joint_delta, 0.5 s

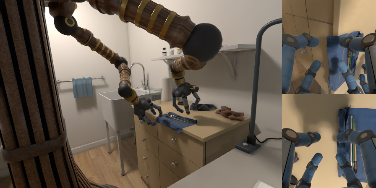R joints 47 60 -105 103 41 -79 -71, 677 -165 215, 27 -4 -96, -67 71 -22, 56, tips 0 -39 179, 37 0 179, 0 37 179, -37 0 179. L joints 17 60 -131 113 6 -91 -14, 506 -34 162, 67 -1 -74, 53 70 47, 66, tips 0 43 179, 43 0 179, 0 -43 179, -43 0 179. Torso joints 463. Base. Camera 0 -781 494, 48 86 -18, 86 -50 -7

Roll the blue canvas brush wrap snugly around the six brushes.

R521498478523475493515478t500512496i487500495m500486495r513500495 L516528523535555509478500t500501499i500500500m500500499r500500500
